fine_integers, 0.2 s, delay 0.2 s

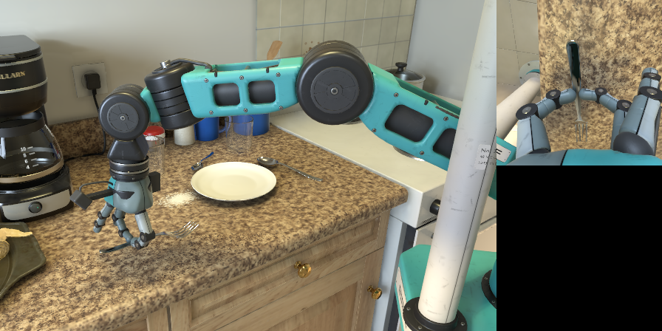R -43 659 56, -9 5 -100, 54 84 0, 3, tips 0 -11 108, 19 78 115, 0 6 109, -19 77 115. Camera -598 357 482, 89 17 -42, 19 -98 0
-4284,65879,5626,-8531,-29233,-365,255,0,-1134,10765,1935,7768,11536,0,601,10903,-1935,7742,11545

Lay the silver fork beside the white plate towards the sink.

1939,65417,5641,-1807,-30785,-397,0,0,-825,10601,1935,7778,11527,0,138,10656,-1935,7727,11526
